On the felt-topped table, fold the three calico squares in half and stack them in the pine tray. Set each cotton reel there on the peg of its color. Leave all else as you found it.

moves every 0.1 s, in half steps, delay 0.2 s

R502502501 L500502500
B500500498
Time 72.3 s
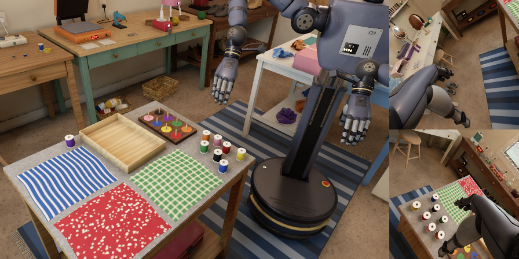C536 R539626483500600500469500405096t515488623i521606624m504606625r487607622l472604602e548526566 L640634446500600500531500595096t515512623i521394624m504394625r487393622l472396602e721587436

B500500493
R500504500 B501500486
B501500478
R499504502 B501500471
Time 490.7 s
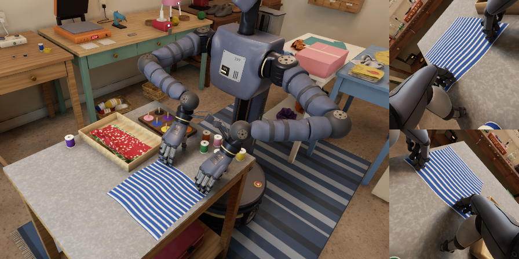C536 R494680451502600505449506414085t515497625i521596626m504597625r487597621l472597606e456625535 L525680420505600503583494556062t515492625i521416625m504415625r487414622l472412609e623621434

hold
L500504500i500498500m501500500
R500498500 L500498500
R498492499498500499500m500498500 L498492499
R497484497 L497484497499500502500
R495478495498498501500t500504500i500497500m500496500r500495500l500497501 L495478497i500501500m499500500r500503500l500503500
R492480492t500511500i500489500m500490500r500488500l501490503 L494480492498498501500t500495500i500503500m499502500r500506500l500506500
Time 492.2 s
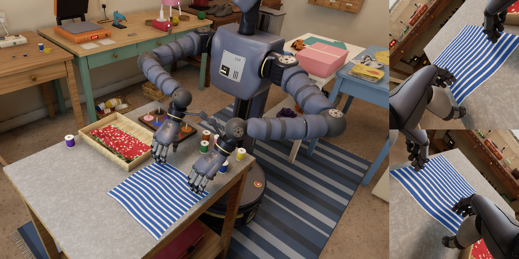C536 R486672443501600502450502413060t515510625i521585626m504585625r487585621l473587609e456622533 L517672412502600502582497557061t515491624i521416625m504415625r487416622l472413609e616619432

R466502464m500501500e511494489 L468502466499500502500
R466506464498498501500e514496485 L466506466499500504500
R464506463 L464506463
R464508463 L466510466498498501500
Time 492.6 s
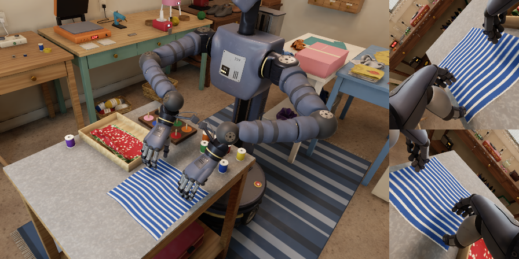C536 R477672434500600501451501413059t515510625i521584626m504584625r487585621l473587609e459621530 L509672403501600501582499558061t515491624i521416625m504415625r487415622l472413609e606620431

R464510465 L468512466
R469512469498500501500 L471512469
R474514472 L474512474
R482516481 L482516483
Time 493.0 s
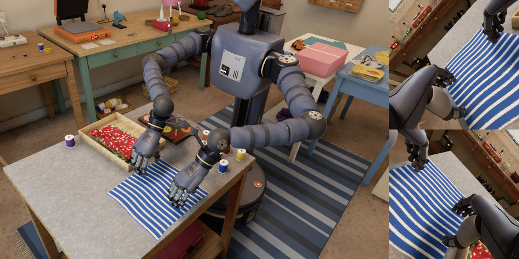C536 R470673427500600501451501413060t515509625i521585626m504585625r487585621l473587609e463622527 L502674397500600500581500558061t515491624i521416625m504415625r487415622l472413609e600621431

R489518489 L489520489
R493524494 L493524494
R495526497 L497526495499500502500
R497524497 L499524498
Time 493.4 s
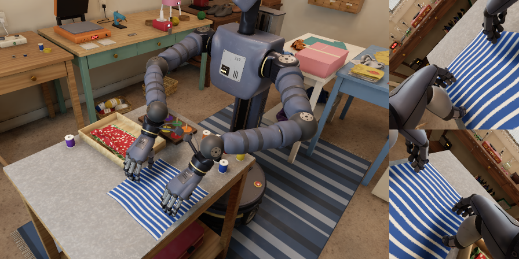C536 R466677422499600500451500413060t515509625i521585626m504585625r487585621l473587609e467624524 L497677392500600500581500558061t515491624i521416625m504415625r487415622l472413609e593624431

R501518498 L498518499
hold
Ri500501500r500498500l499497500 Lt500499500
Rt500505500i500498500m500498500r500495500l499495500 L500510500
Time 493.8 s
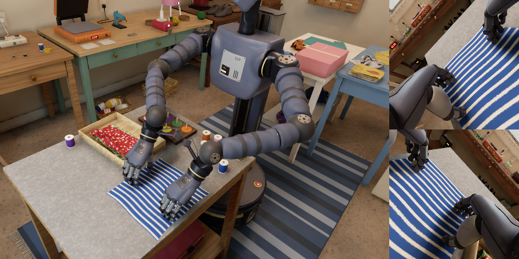C536 R465680422499600500451499413060t515509625i521585626m504585625r487585621l473587609e468626524 L497680392499600500581501558061t515492624i521416625m504416625r487415622l472413609e593625431

Rt500507500i500497500m500497500
Rl500498500 Lt501499500
Rm500497500r500497500l500498500
Rt501504500i500499500r500497500l500497500
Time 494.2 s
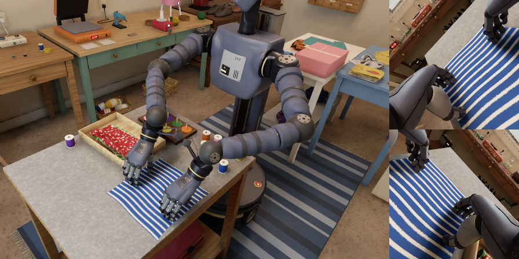C536 R466680422499600500451499413057t515511625i521583626m504584625r488581621l472583609e468626524 L497680392499600500581501558061t514491624i521416625m504416625r487415622l472413609e593625431

Rt501503500m500498500r500497500l500497500
Rt500502500r500498500
R498508499498500499500r500498500l500498500 Lt501498500m500499500
hold
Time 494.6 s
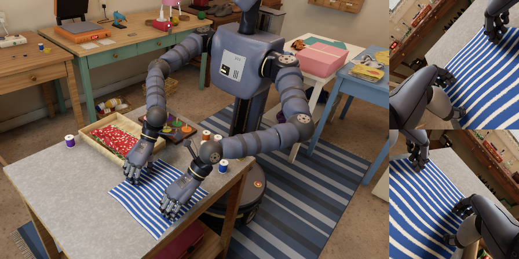C536 R466680422499600500451500413053t515513625i521582626m504581626r488577621l472579609e468626524 L497680392499600500581501558061t515491624i521416625m504416625r487415622l472413609e593625431

L500512500t501497500i500501500m501500500r500504500l500504500
R498510499499500502500t500501500r500501500l500501500 L502512501t501492500i500504500m500502500r500506500l500506500
R499510502r500502500l500502500 L503512503t501486500i500507500m500504500
Rt501506499i500497499m500498499r500499500l500499500 L503512503t502477497i500511499m500507499r500503500l500503500
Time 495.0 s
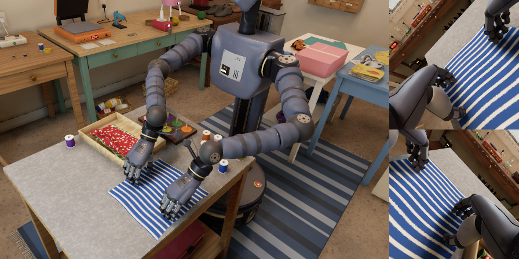C536 R466680422500600499452499413053t515513625i521582626m504581626r488576621l472578609e468626524 L497680392499600500581501558060t515491624i521416625m504416625r487418622l472416609e593625431

R499510502t500502500i500496500m500497500r500501500l500501500 L504512501t502475496i500511499m500508499r500503500l500503500
R499510502t501506500i500498500m500498500r500498500l500498500 L504512501t502479496i500510499m500508499r500505500l500505500
R499508504t501512499i500496500m500497500r500498500l500498500 Lt500494499m500507500r500508500l500507500
R501508504t500504500i500498500m500499500r500496500l500496500 L505510503t500502502r500508500l500508500
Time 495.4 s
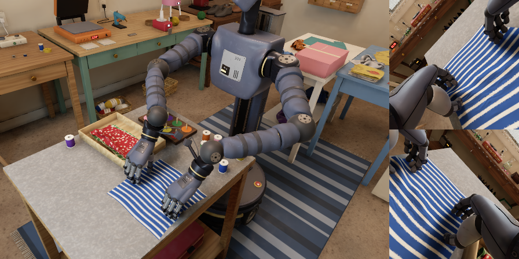C536 R466680423499600499452499412048t515515624i521579625m504578625r488577621l472579609e467626524 L498681393499600500581501558029t516469621i521427625m504423624r487423622l472421609e594625431

R499510504t501509498i500494499m500497499r500496500l500496500 L507510504t499505502i500503500m500503500r500506500
R499508502t500502500i500498500m500499500 Lt499507502i500500501m500500501r500501500l500501500
R499508504t501508499i500496500m500498500r500498500l500498500 L506510502t499509502i500498501r500497500l500497500
R501508502t500500501i501500500m500500501l500498500 L508510502t499510502i500497501m500498501r500495500l500496500
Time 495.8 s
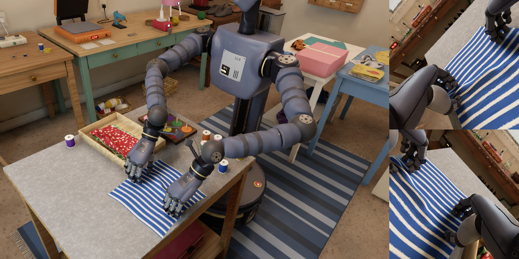C536 R466680424499600499452499412039t515521624i521574625m504576625r488572621l473574609e466626525 L498681393498600499581502558023t516468623i521430625m504429624r487431622l472429609e595625431

R501508502t500506500i500496500m500498500r500498500l500498500 L507512504t500506501i500499500m500501500r500498500l500499500
R501508502t500500501i500498500m500496500r500500501l500500501 L507512504t500506501m500502500
R501508504t500503500i500498500m500498500r500497500l500498500 L508512502501500498500t500503501i500503500m500504500r500503500l500502500
Rt501511498i500494499m500496499r500496500l500496500 L506512502t501496500i500504500m500501500r500506500l500505500
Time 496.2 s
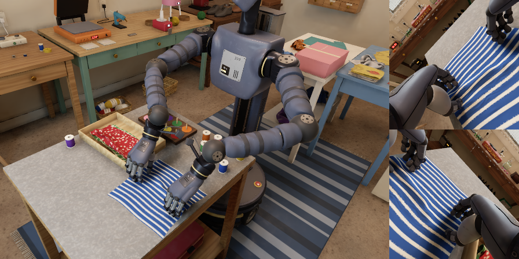C536 R467680424499600499452499412033t515525624i521571625m504574625r488570621l473572609e466626526 L499680394498600499581502558031t515474624i521428625m504428625r487428622l472426609e596625431

R501510502t500501500i500499500m500499500 L505512503t501489498i500507499m500502499
R499508502t501507498i500496499m500497499r500497500l500497500 Lt501486496i500508498m500503499r500504500l500504500
Rt500495501i500502501m500498501r500502500l500502500 Lt501491498i500506499r500503500l501503500
R498508499t500493501r500503500 Lt500500501i500503499
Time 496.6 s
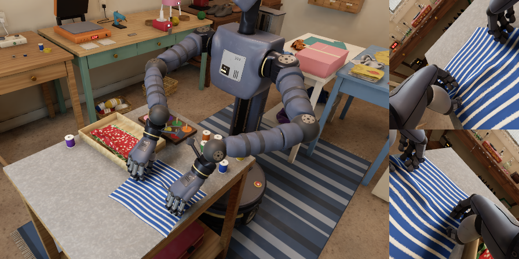C536 R467680425499600499452498412025t515530623i521568625m504571625r488567622l473569609e465626526 L500680394499600499581502558021t516467623i521432625m504430625r487433622l472431609e597625431

Rt500492502 Lt499505502i500501500r500502500l500502500
Rt500492501 Lt499505502r500502500l500502500
Lt499505501i500500501m500500501
R499508502500500500500t501493501i500501500 Lt499505501
Lr500501500l500501500
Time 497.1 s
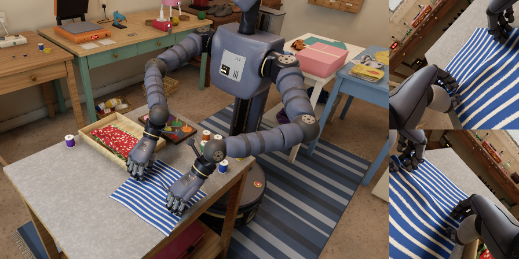C536 R467680425499600499452498412026t515527624i521568626m504569626r488569622l473571609e465626526 L500681394498600499581502558015t516464623i521434624m504433624r487436622l472434609e597625431

Rm499500500 Lt500503501
hold
R500506500t500494502
R500498500 Lt500503501
R501492498t500495501m501500500
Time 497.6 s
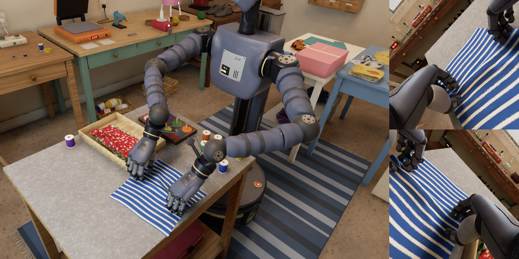C536 R467680425499600499452498412029t515525624i521569626m503569626r488569622l473571609e465626527 L500680394498600499581502558018t515467623i521435625m504433625r487438622l472436609e597625431

R499488498t500499500e497482497 Lr500501500l500501500
R499490498t500498499i500505500m500506500r500506500l500506500e499480498 Le503492497
R497494495t500491499i500513500m500514500r500512500l500514500
R496498493501500498500t500490499i500514500m500514500r500513500l500511500
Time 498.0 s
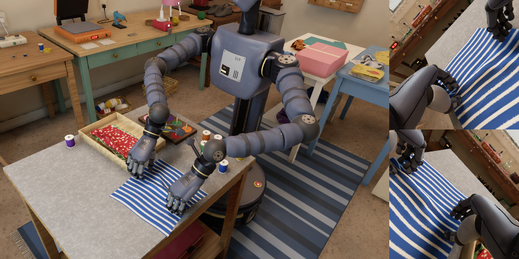C536 R467678425499600499452498412034t515520625i521569626m504569626r488569622l473571609e465625526 L500680394498600499581502558018t515467623i521435625m504433625r487438622l472436609e597625431

R496502493r500509500
R496504491l500504500
R496504491502500501500
R496502491
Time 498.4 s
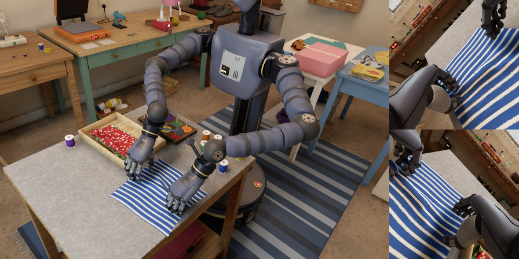C536 R466677424500600499452499413059t515510624i521584626m504584626r488584622l473585609e466624525 L500680394499600499581502558018t515467623i521435625m504433625r487439622l472437609e597625431

R496502493
R496502493
hold
R499506496
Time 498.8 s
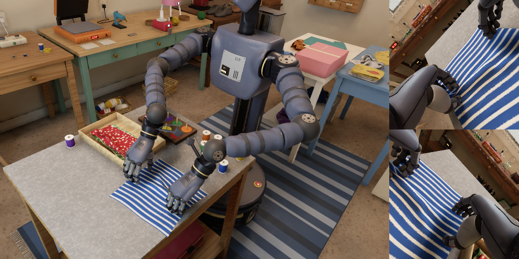C536 R466677422499600500452500412059t515510624i521584626m504584626r488584622l473587610e467624524 L500680394499600499581502558018t515467623i521435625m504433625r487439622l472437609e597625431

R499508498
R498512499
R498514499
R498514499
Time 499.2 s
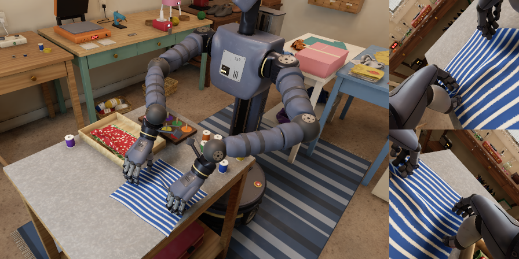C536 R465678422499600500452499412059t515510624i521584626m504584626r488584622l473587610e468624523 L500680394499600499581502558018t515467623i521435625m504433625r487439622l472437609e597625431

R501512498
R501512498
R500512500
R500510500
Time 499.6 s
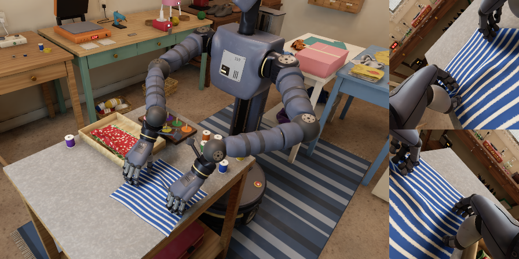C536 R465680422499600500452500412059t515510624i521584626m504584626r488584622l473587610e469625523 L500680394499600499581502558018t515467623i521435625m504433625r487439622l472437609e597625431

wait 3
R498510499
Rt500499500
Rm500501500
hold
R500510500
hold
R500512500
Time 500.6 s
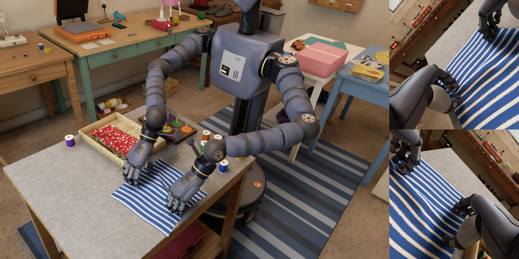C536 R465680422499600500452499412059t515510624i521584626m504584625r488584622l473587610e469625523 L500680394498600499581502558018t515467623i521434625m504433625r487439622l472437609e597625431

R500514500502500499500
hold
Rt500502500r500496500l500495500
R499514502t500509500i500496500m500498500r500495500l500494500
R501514504t501517499i500492500m500496500
R501514504t502525496i500488499m500493499
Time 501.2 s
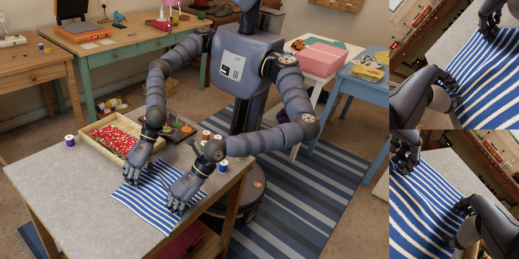C536 R465680422499600500452500412059t515510624i521584626m504584625r488583622l473585610e469625523 L500680394498600499581502558018t515467624i521434625m504432625r487439622l472437609e597625431

R501514504t502523496i500487499m500492499r500497500l500498500
R501514504t501514497i500487498m500492499r500494500l500494500
R502514507t499485503i500498500m500499501r500498500l500498500
R502512507
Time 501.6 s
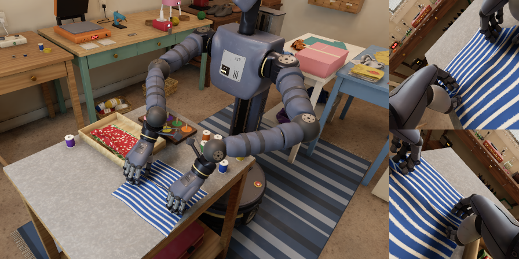C536 R466681422499600500452499412027t517534621i521577625m504576624r488578622l473580610e468626524 L500680394499600499581502558018t515467624i521434625m504433625r487439622l472437609e597625431

R503512505i500502501m500502501
Rt499490501
Rt499491501
R499504498500500500500t499492501 L499504498500500500500
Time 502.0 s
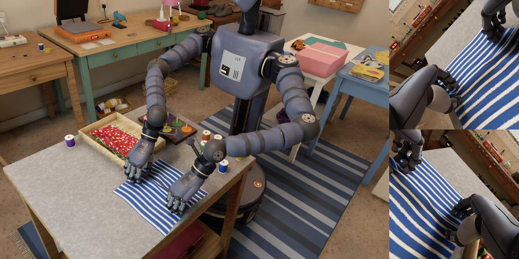C536 R466681423499600500452499412037t516523624i521576625m504576625r488576622l473578610e468626524 L500680394498600499581502558018t515467624i521434625m504432625r487439622l472437609e597625431

Rt499493501
hold
Lm500501500
hold
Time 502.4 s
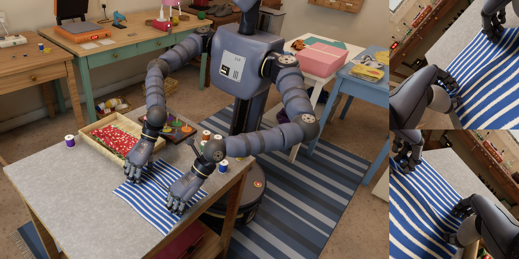C536 R466680422499600500452499412045t515516625i521576626m504576625r488577622l473578610e468625524 L499680394498600499581502558020t516468624i521434625m504433625r487439622l472437609e597625431

Rt500498500 Lt499508500i500497500m500498500r500492500l500492500
Lt499510500m500498500
Rt500499500 Lt499510501
Lt499508501
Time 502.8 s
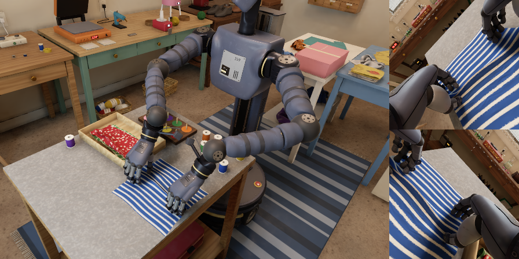C536 R466680423500600500452500412046t515516625i521576626m504576625r488577622l473578610e468625524 L499680394498600499581502558023t515471624i521433625m504432625r487435622l472433609e597625431

hold
Rt499500500
Rr500501500l500501500 Lm500501500r500502500l500501500
R500508500 L502508501t500498500i500501500r500506500l500506500
R500514500498500501500 L502512501t501490498i500505499m500502499
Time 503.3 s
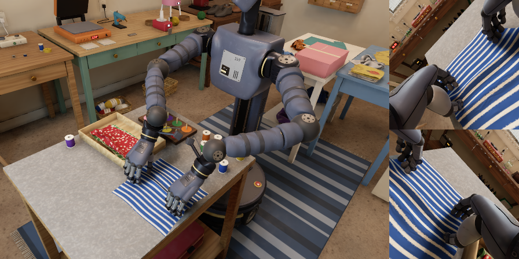C536 R466680423500600500452500412045t515516625i521576626m504576625r488577622l473578610e468625524 L499680394498600499581502558030t515476624i521431625m504431625r487431622l472429609e597624431

Rt500500499 L502514501t500497500i500501500m500501500r500503500l500503500
R499516502i500499500m500499500r500499500l500501500 Lt501491498i500504499m500503499r500502500l500502500
Rt501503500i500498500r500493500l500493500 Lt501485496i500507498m500504499
R499514502t501509500i500495500m500498500 Lt501484496m500504499
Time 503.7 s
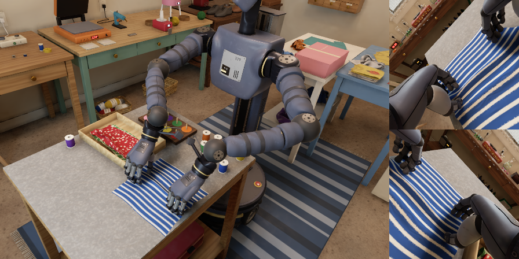C536 R466680423499600499452499412044t514517624i521576626m504576625r488577622l473579610e467626524 L500680394498600499581502558024t515473624i521434625m504433625r487436622l472434609e597625431

Rt502517498i500491498m500496499 L499512498t501491498r500502500l500502500
R499514504t503524495i500488497m500494498r500498500 Lt500501501i500502500r500502500
R499514504t503523495i500490498m500493499r500497500l499498500 Lt499505502i500499501m500502501r500503500l501503500
R499512502498500501500i500493499m500494499r500496500l499496500 Lt499507502m500501501
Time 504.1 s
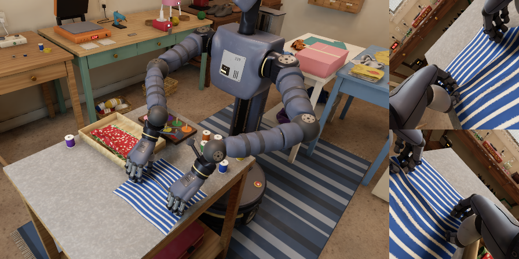C536 R467681423499600499452499412032t515524623i521569624m504573625r488571622l473572610e467626525 L499681394498600499581502558005t516459620i521441623m504436624r487438622l472436609e597625431

R501510504t500507498i500494499m500493500r500495500l500495500 Lt499506502i500497502r500502500
R502510507t500501500r500495500l500494500 Lt500505502l500501500
R503510505i500497500m500496500r500495500 Lt500505502i500497501
R501510504t499497502i500500501m500497501l500496500 Lm500501501r500501500l500502500
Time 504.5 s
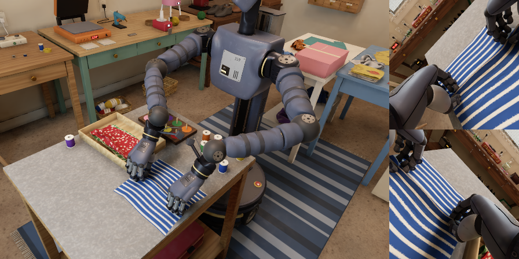C536 R467681424499600498452497412005t517544619i521560623m504567623r488566622l472568610e465626526 L499681394498600499581503558010t515464622i521441624m504437624r487441622l473439609e597625431

Rt499495502i500501501r500497500 Li500498501r500502500
Rt499494503i500502501l500497500
Rt499486504i500508502m500502502r500506500l500506500
R499512502 Lm500501500l500501500
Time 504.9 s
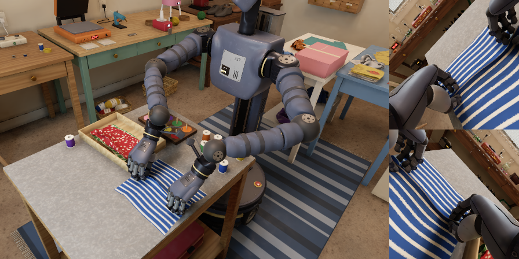C536 R467681425498600497452497412008t516540621i521559623m504565624r488561622l473563610e465626527 L499681394498600499581503558012t515465623i521439625m504438625r487442622l473441609e597625431

Rt499488503i500507502
Rt499488502m500502501 Lr500501500
R499504498500500500500t499487502i500504501 L499504498500500500500
Rt499487502
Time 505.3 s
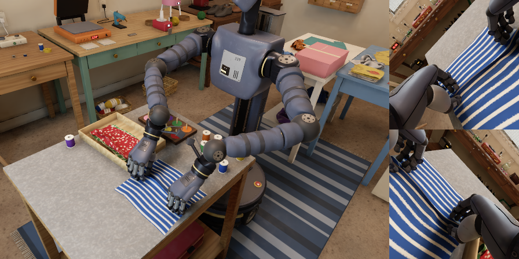C536 R467681425498600497452497412018t515533623i521565625m504566625r488567622l473569610e465626527 L499680394498600499581503558012t515466623i521439625m504438625r487443622l473442609e597625431

Rt500490502i500502500
Ri500499500
Rt500493501m500499499
Ri500498500
L500506500
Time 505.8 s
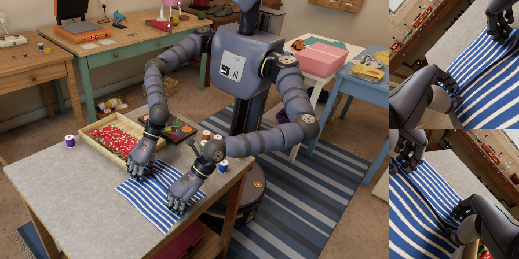C536 R467680424498600497452497412028t515525625i521568626m504568626r488567622l473570610e465626527 L499680394498600499581503558013t516467624i521439625m504439625r487444622l473442609e597625431

R499512502 L500508500r500499500l500499500
R499516502t500501500i500498499m500498500r500498500l500498500 L500512500i500499500m500499500r500496500l500496500
R499518502t500505499i500496499m500499500r500493500l500493500 Lr500493500l500493500
R499516502t501511497i500493498m500498499 Li500499500
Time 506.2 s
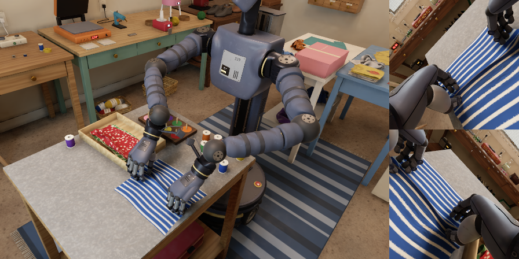C536 R467680424498600497452497412027t515525624i521567626m504567625r488567622l473569610e465626527 L499680394498600498581503558013t516467624i521439625m504439625r487443622l473441609e597625431

R499516502t502517496i500491498m500497499 Lt500503501i500499500m500499500
R498516501498500501500t502518495i500492498m500497499 Lt500501501i500501500m500501500r500501500l500501500
R499514502t502515496i500494498m500497499 L502514501499500502500t500496500i500503500r500506500l500506500
R501512502498500501500t501511496i499494498m500496499r500498500l500498500 Lt501489497i500507498m500503499
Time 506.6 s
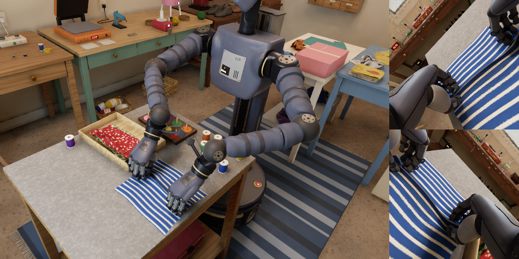C536 R468681425498600497452497412010t515536622i521558624m504564624r488561622l473563610e464626527 L499680394498600498581503558014t515467624i521438625m504438625r487437622l473435609e597625431

R501512504495500503500i499493498l500497500 L504514501497500503500t502480493i499510496m500505498l500504500
R501512504495500503500t501509497m500497500r500497500 L504514501495500505500t502481493i499510497m500506498r500502499l500502500
R500510506495500503500t501509497i500492498m500497500l500498500 L506512502494500507500i500507498
R500512506495500503500r500498500l500498500 L506512502496500507500r500502500l500501500
